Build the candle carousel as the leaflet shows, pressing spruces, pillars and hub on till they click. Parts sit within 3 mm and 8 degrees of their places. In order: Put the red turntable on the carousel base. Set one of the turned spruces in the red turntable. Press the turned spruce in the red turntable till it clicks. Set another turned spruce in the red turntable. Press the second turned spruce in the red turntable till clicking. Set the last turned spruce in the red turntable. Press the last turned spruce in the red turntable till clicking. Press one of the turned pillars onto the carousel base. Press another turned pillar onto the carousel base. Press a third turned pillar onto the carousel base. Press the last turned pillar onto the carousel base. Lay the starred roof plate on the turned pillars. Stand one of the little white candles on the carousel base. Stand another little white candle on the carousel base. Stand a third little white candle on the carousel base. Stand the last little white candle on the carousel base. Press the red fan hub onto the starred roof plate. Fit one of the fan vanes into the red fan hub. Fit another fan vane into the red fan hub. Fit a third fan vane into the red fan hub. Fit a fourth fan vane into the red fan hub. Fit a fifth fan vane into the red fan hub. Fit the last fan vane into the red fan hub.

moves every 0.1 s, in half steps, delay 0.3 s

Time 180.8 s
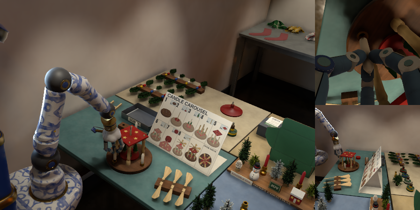C531 R473774590513598513570482569007t500489646i509505646m488507646e425656538

R500506500
R500506500i475487481
R500508500
R500510500
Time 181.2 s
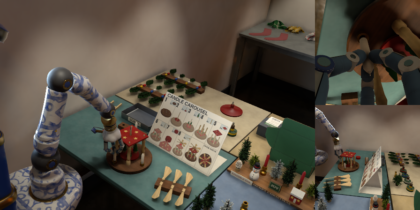C531 R473776590513599510570484570007t500489646i509505646m488507646e426656540

R500512500
R500512500
R500512500
R500512500
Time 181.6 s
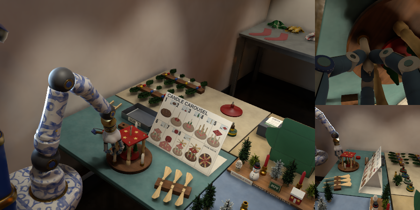C531 R473778590513599510570484570007t500489646i509505646m488507646e428657541

hold
R500502500
hold
hold
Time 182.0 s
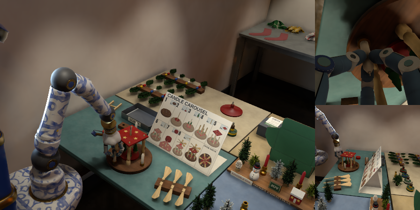C531 R473780591513599510570484570007t500489646i509505646m488507646e429657543

Rt500510495i486493492m513492493
Rt500500499i499500500m501500500
Rt500499500i501500500m499500500
Rt500499500i501501500m499501500
Rt500498499i501501499m499501499
Rt500497500i502501500m498501500
Rt500490500i509505500m492504500
Rt500486501i514508500m488507500
Rt500487500i513507500m489506500
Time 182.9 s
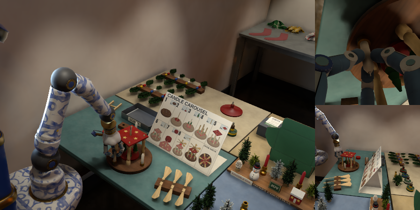C531 R473780591513599510570483570013t500487646i511507646m485508646e429657543

Rt500492500m494503500
Rt500496500
hold
R499494498
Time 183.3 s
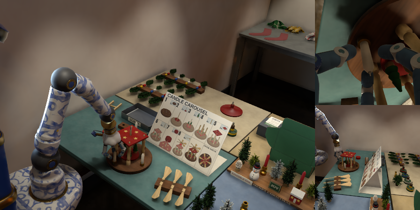C531 R473780591513599510570484570038t500473646i523513646m475514646e429657543

R498486497
R495472496
R494458495
R488446491500498500500
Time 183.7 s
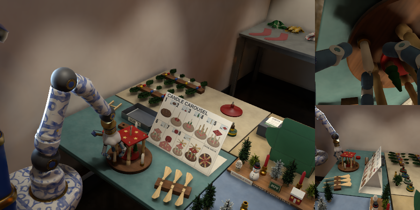C531 R473780590513599510570484570045t500469646i526515646m473515646e429657543

R483440490497494500500
R483440498496488498500
R491444512496484498500
R502448533494478499500
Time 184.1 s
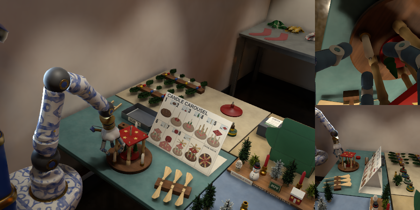C531 R471771589513599510569483570045t500469646i527515646m473515646e423655537

R512452556493472498500
R518460571492466496500
R523468578492466496500
R528476584492464496500
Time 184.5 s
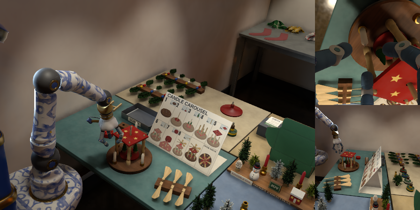C531 R469759592514599509560485578045t500469646i527515646m473515646e417654532

R528482584492466496500
R529488586492466496500
R530492585494466495500
R532498583494464495500
